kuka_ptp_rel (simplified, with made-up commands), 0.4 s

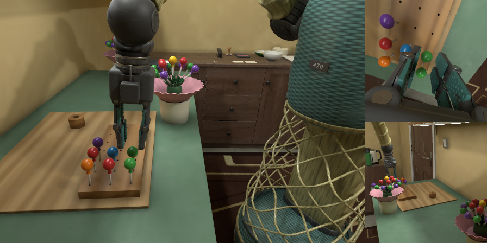R joints 132 6 28 96 -39 -43 -18, 791 -25 120, 10 0 -100, -89 45 -8, 30. Torso joints 615. Camera 917 392 380, -46 -76 -46, -86 51 2

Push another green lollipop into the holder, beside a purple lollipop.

PTP_REL {A1 -0.73, A2 -0.35, A3 -0.42, A4 -0.01, A5 -0.23, A6 0.92, A7 0.19}
